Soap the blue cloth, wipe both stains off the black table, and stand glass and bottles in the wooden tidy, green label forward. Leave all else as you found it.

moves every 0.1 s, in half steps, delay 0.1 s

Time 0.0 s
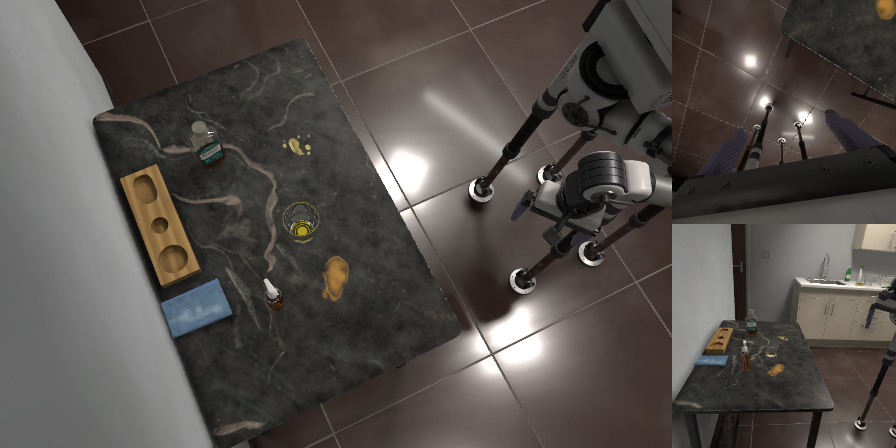C570 R604772348495600498409496540110e692746350

hold
B501498501
B502494502
B505489505
B507483507
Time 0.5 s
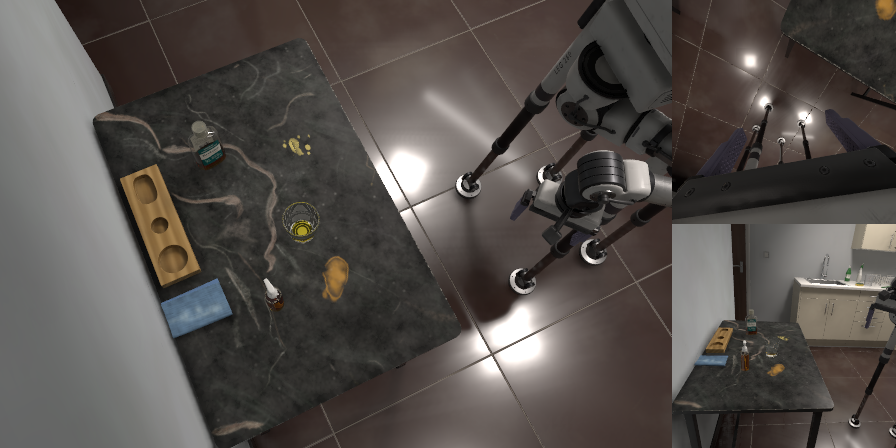C570 R603772349495600498408496540110e691746351

B510477510
B512472511
B514467514
B516464515
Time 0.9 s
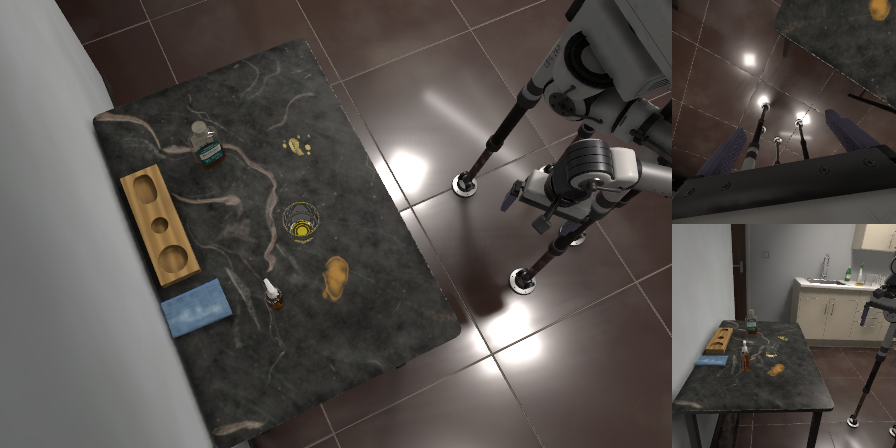C570 R598772355495600498407496537110e686746360

B517461517
B518458517
B519456518
B520456518
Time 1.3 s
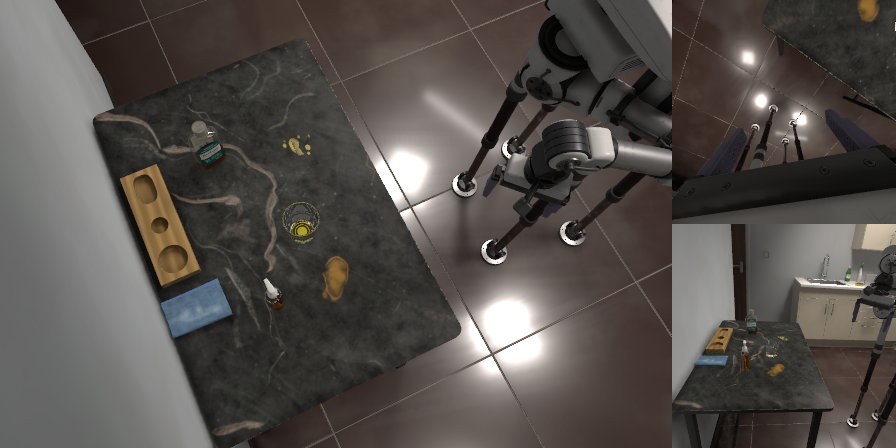C570 R590772364495600498405496532110e677746373

B519456519
B519457519
B518458518
B517461516
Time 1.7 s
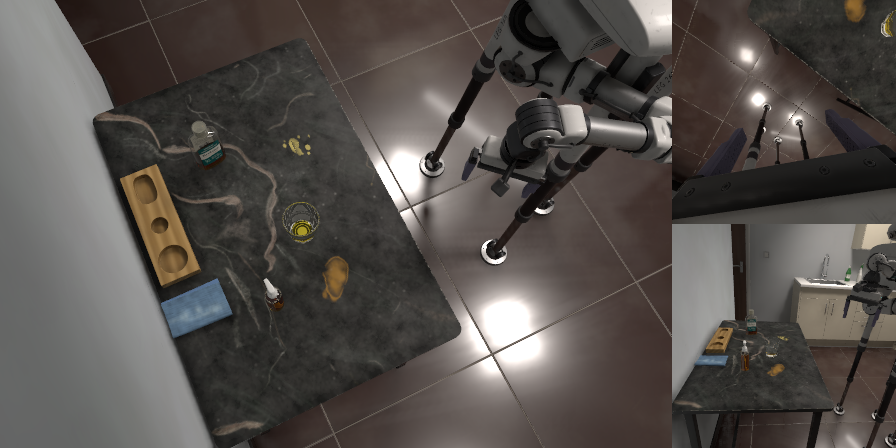C570 R580772373495600497404496527110e667746387

B516464515
B514468514
B512472512
B510477509
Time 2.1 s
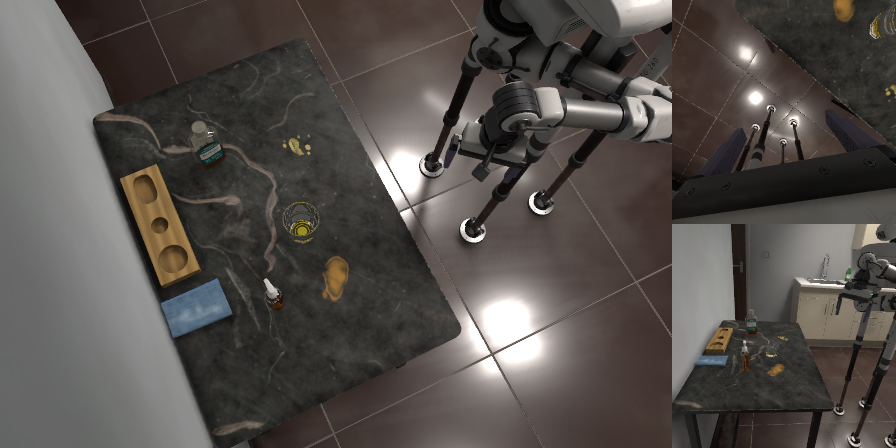C570 R573772379496600497403496523110e659746397

B507483507
B505489505
B502494503
hold
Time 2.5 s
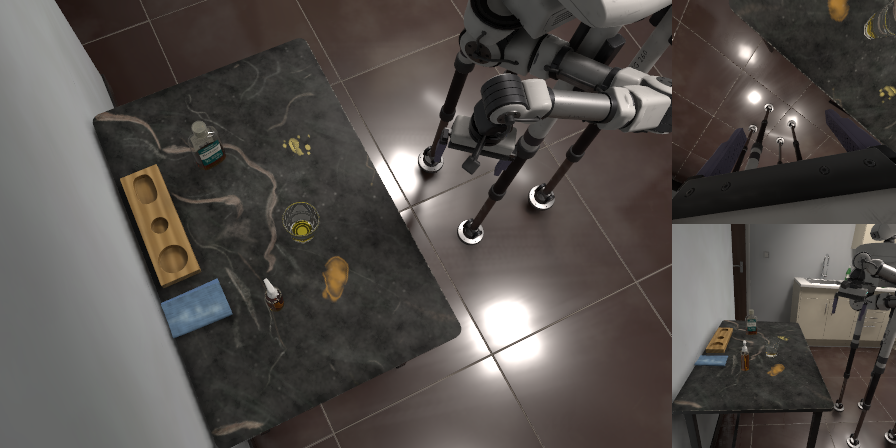C570 R570772382496600497402496522110e655746400

hold
hold
hold
hold
R491502497497498501460e494488500
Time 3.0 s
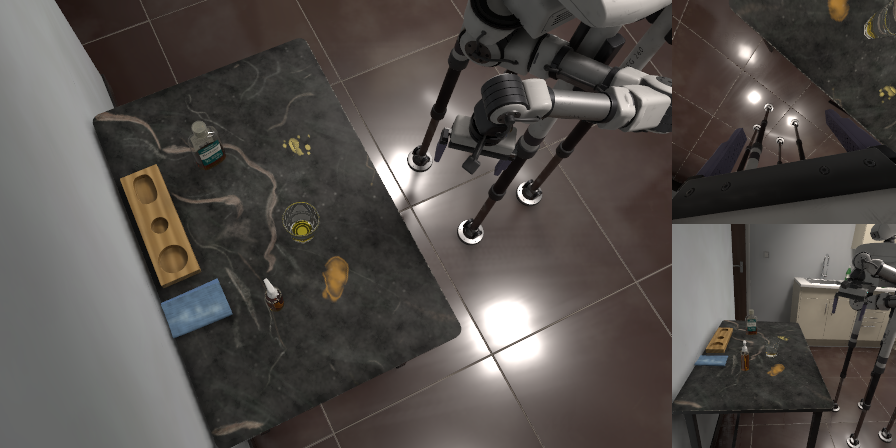C570 R570772381496600497402496522110e655746400

R476504489496496500460e491470501
R455508479489494500460e480448497
R435512469484490503500
R417516460478486502460e441468452
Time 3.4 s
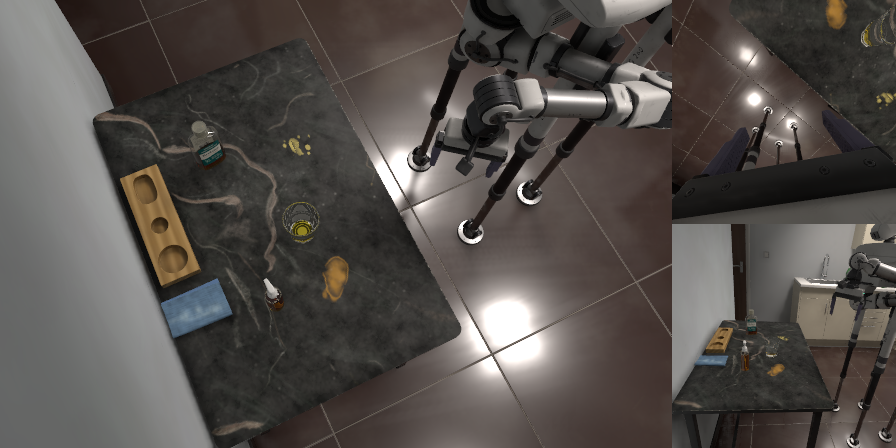C570 R561774378495599490402497517080e651737399

R404520454475484504465e424474440
R397520451473484503500e413472440
R397518451473484503500e403482439
R397518451474484501500e393504431
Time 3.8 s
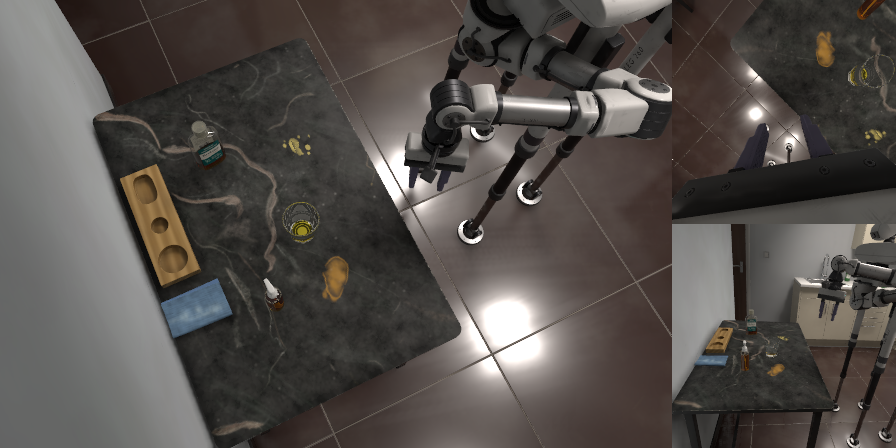C570 R544777369496597475400498508045e633732386

R397518451474484501500e389504437
R398520452472484500500e384488455
R398518452473484498500e380496460
R398516454473484498500e376516460
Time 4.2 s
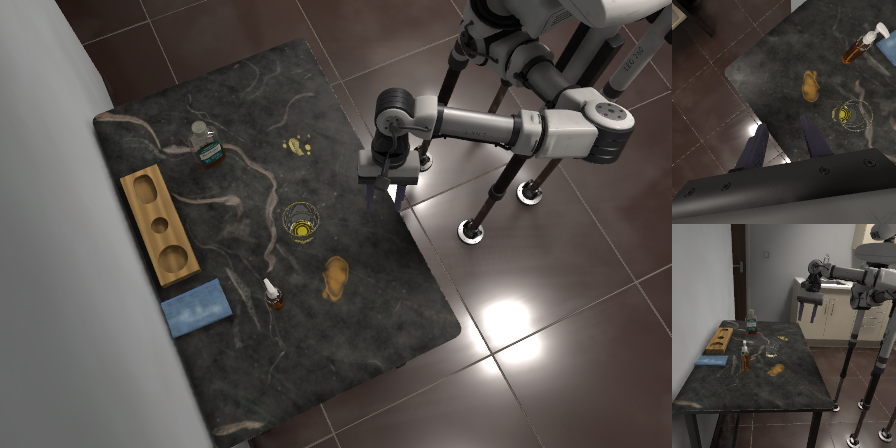C570 R521782358501590456400499495045e610732375

R398518454473484498500e374514470
R398518452474484497500
R400516452472484496500
R400518454474484495500
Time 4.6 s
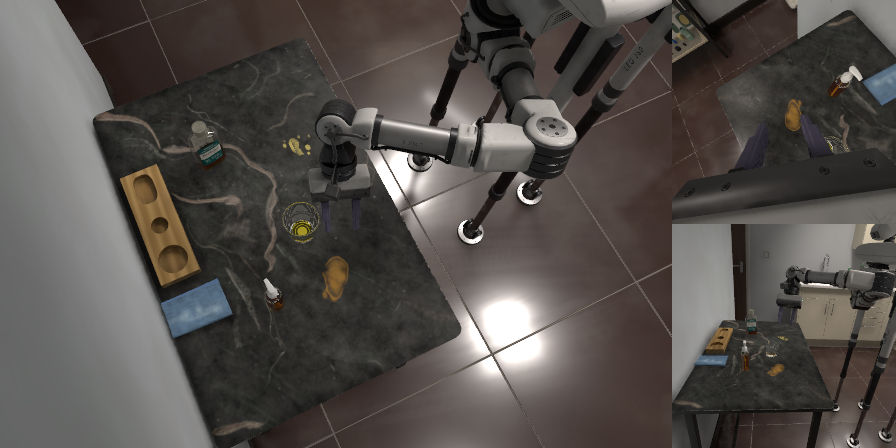C570 R500785348509580441401500484045e584733371

R400518454474484495500
R400516454474482495500
R403516456474484495500
R412514461477486494500e379522538
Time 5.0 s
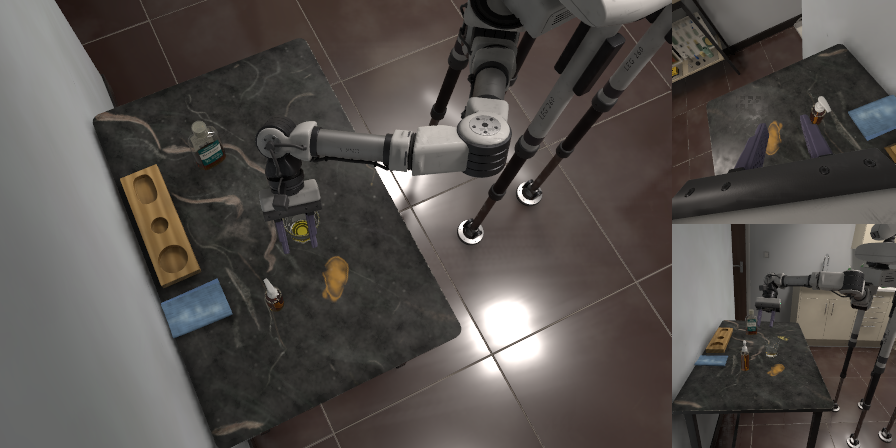C570 R482788340519570431404500473045e558737375

R425512466479488492500e396526540
R445508475485492494500
R465508485491494497500
hold
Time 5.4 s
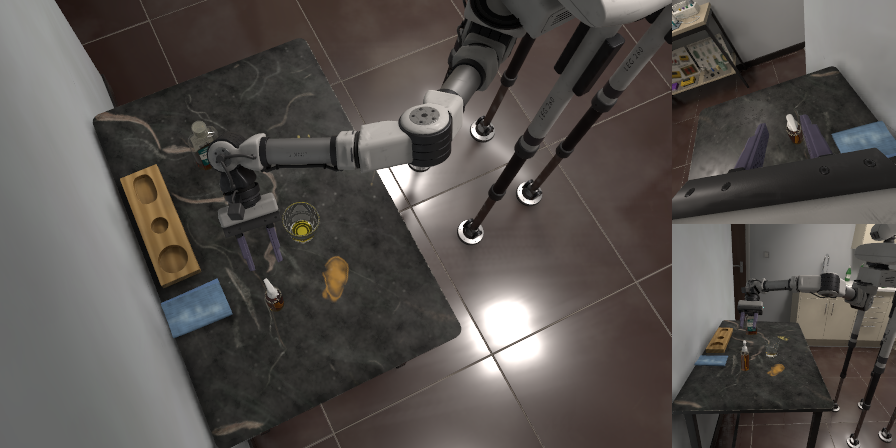C570 R468790333528560425406501466045e541742381

R496502499
hold
hold
hold
R501508496
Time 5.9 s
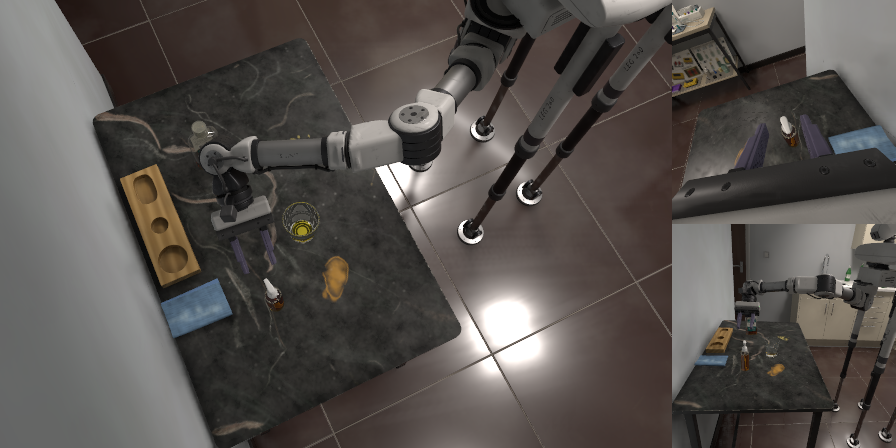C570 R467790333528559424406500465045e540743382

R505518491
R511534481
R514546473
R516552470
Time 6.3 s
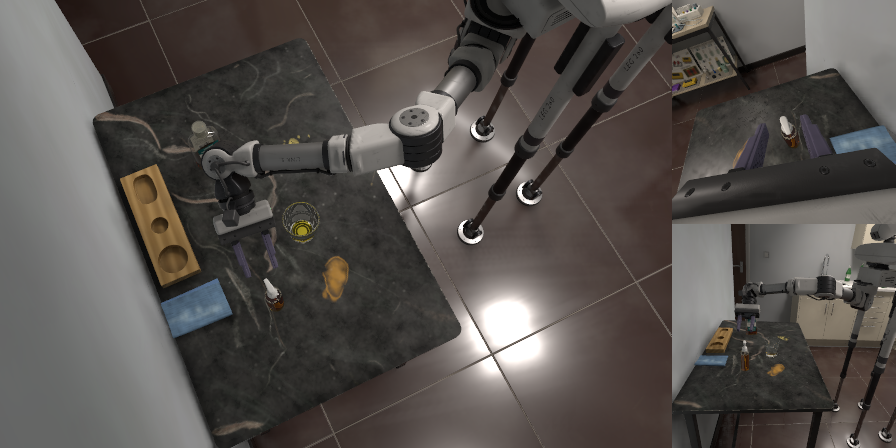C570 R469795330528559424406500465045e541746380

R516552470
R513538475
R508524484
R503510492
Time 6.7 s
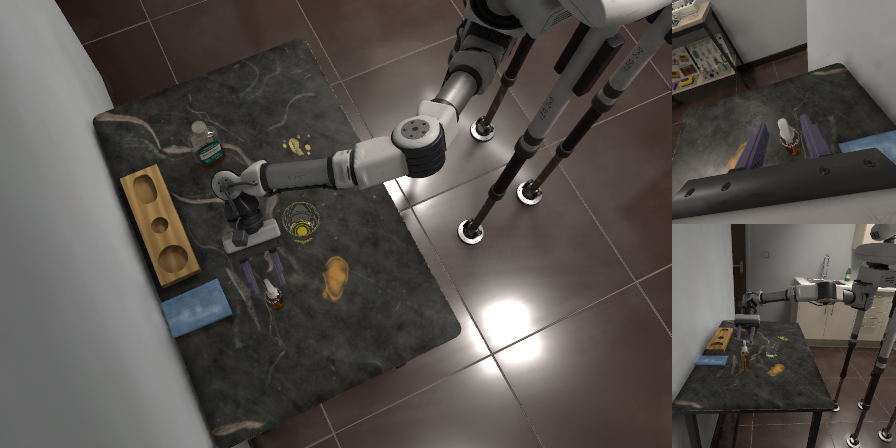C570 R472804325528559425406500465045e543750378

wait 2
R500500500500500500460
R500500500500500500460
R500500500500500500460
hold
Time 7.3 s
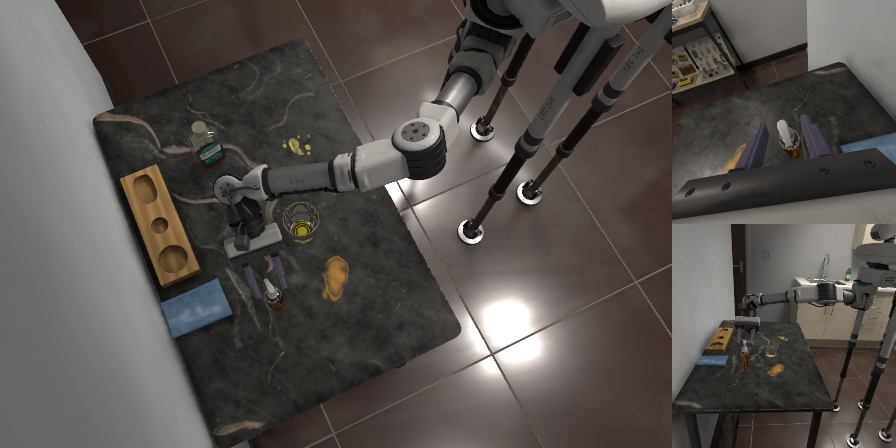C570 R472805324528559424406500465041e543750378

R500500500500500500460
hold
hold
hold
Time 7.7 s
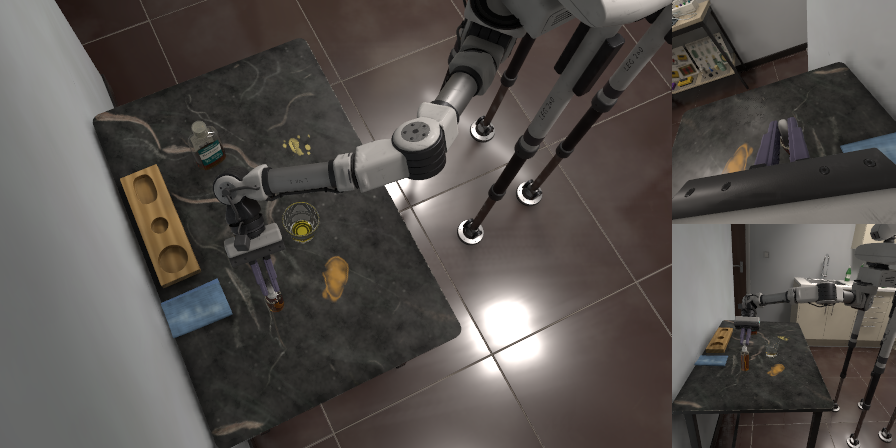C570 R472805324528559424406500465012e543750378

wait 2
R500490500
R498478499500502500500
R488466498500512500500
R474464495500522500500
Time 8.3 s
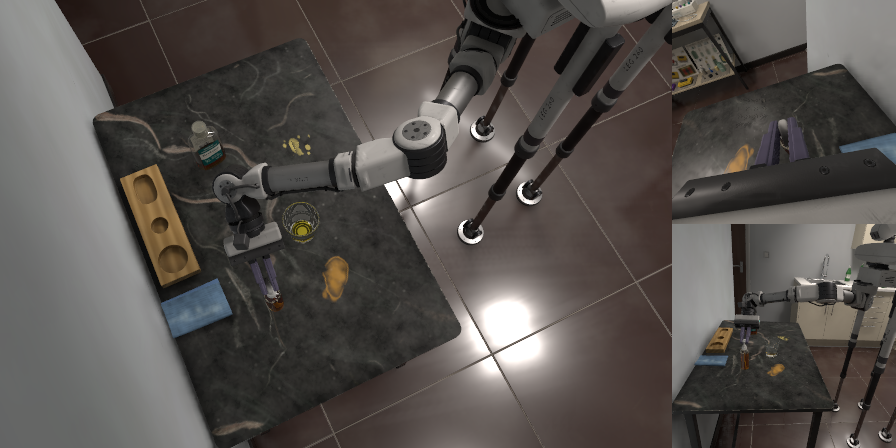C570 R471801324526559424405500468012e544748378

R455470490500530500500
R437478485499536502500
R425486485499538502500
R421492483500540500500
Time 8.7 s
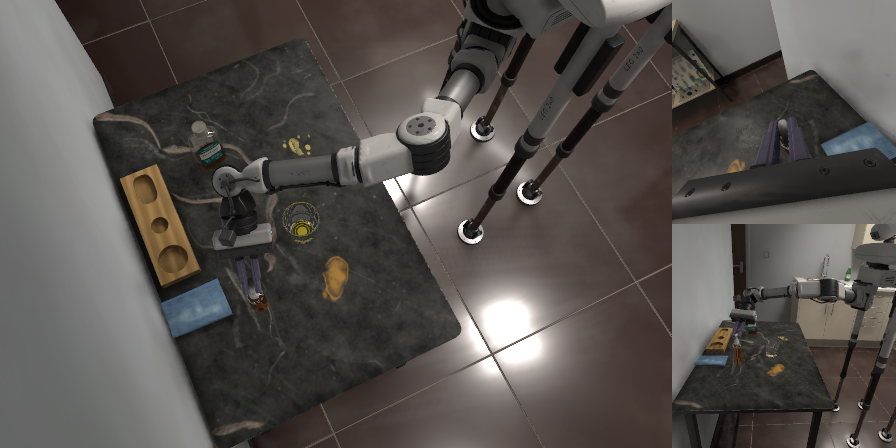C570 R457796321504559419400500494012e544746379

R414498483500540500500
R413502483500540500500
R408504483500540500500
R410508484500538500500
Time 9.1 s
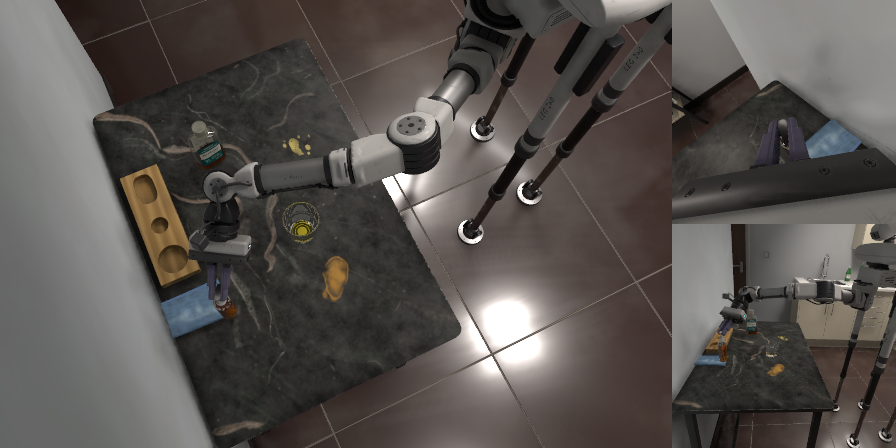C570 R439797317483559421402501522012e538750381

R416508486499534502500
R430508489499530502500
R450504492500522500500
R468504494500514500500
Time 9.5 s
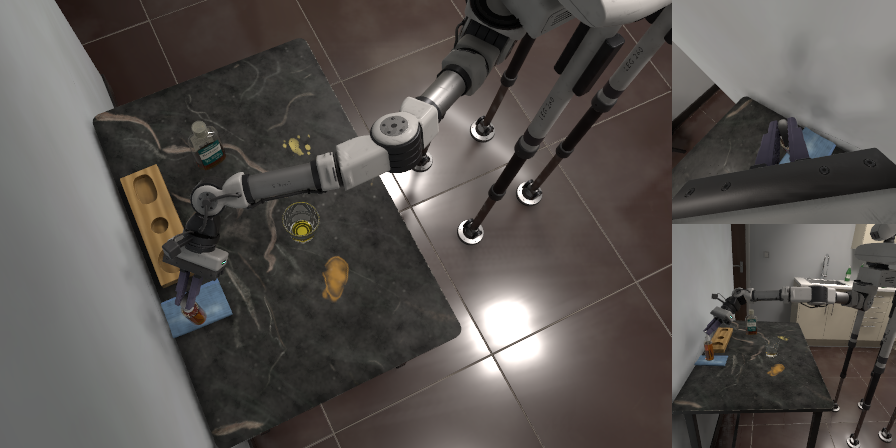C570 R427798315469559426408500538012e532755384

R484502498
hold
hold
hold
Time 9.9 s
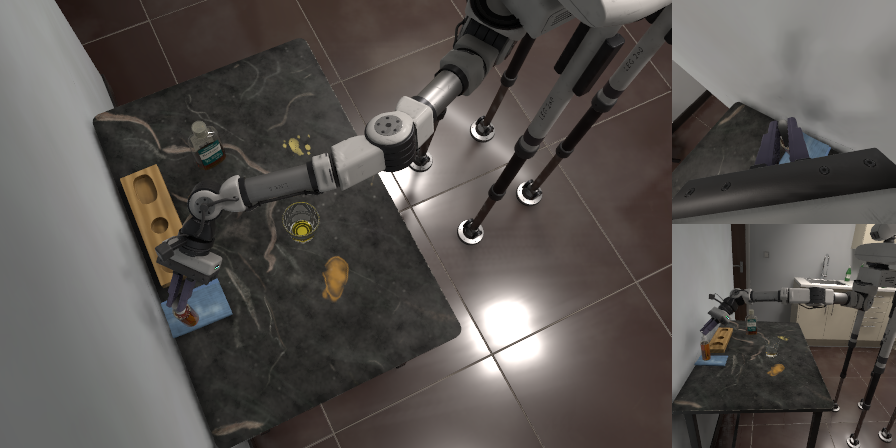C570 R425798314467559426409500541012e531756385

R497512501
R496524500
R496530500
R496526499500500500522
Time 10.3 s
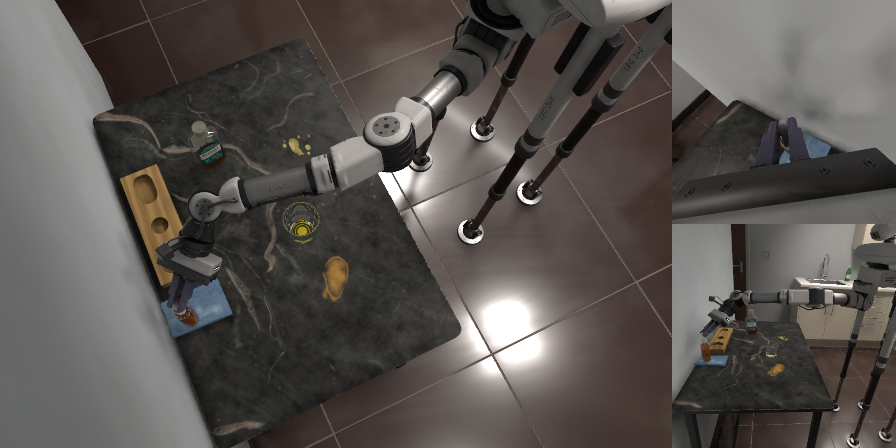C570 R425802315467559426409500541012e530759385

R498516499
hold
R500504500
hold
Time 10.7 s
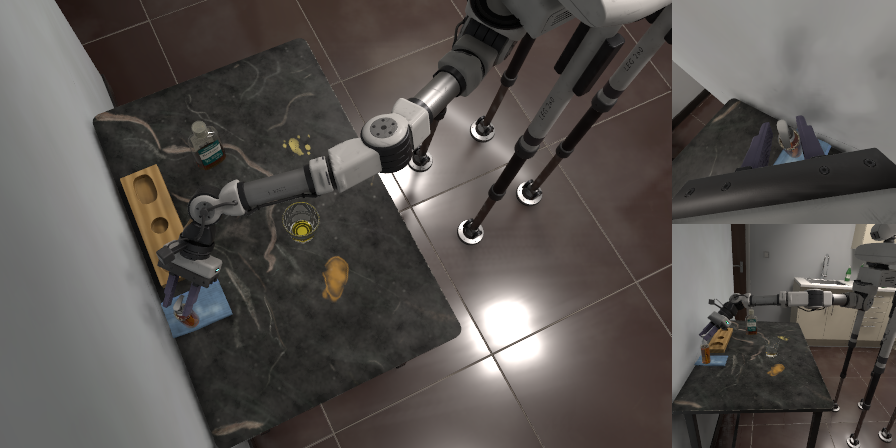C570 R424804314467559426409500541034e529760386

R500500500
R500496500
R500486504
R502476507
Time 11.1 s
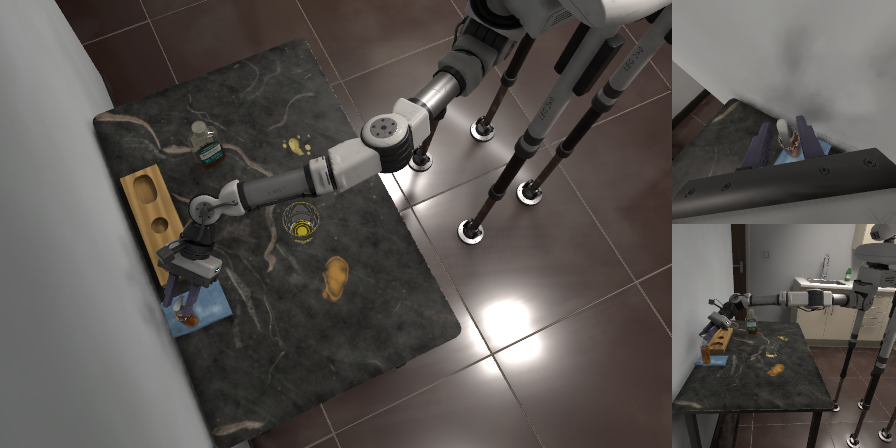C570 R424803315467559426409500541034e529759386

R500470504
R500470500
R500478500
R500488500
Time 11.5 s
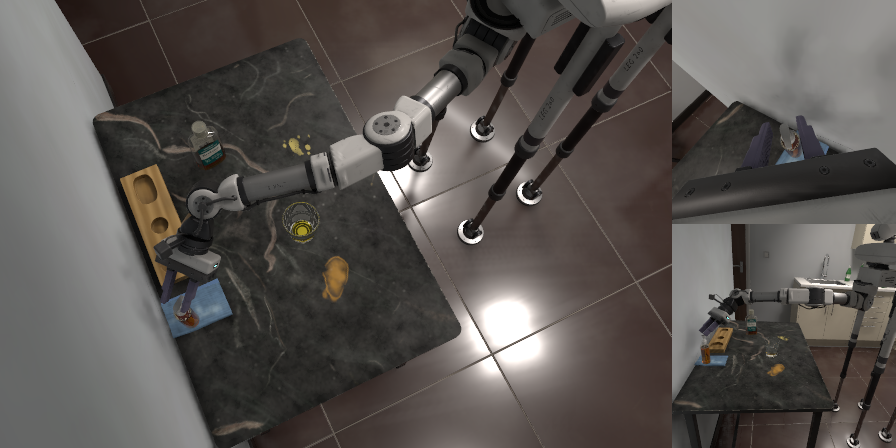C570 R424798315467559426409500541034e530756386

hold
hold
hold
R501500498500500500494
R501500496500500500466
